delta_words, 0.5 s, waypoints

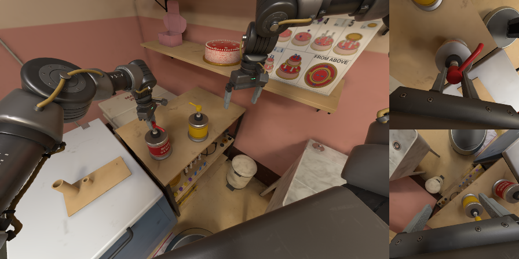R 178 293 423, 0 100 0, -96 0 -29, 110. L -219 469 483, 0 100 1, -12 1 -99, 32. Camera 707, 0 72 69, 100 0 0

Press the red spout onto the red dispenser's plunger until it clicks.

R left 1 down 1 away 2 tipaway 0 L down 5 tipnear 1 open 24
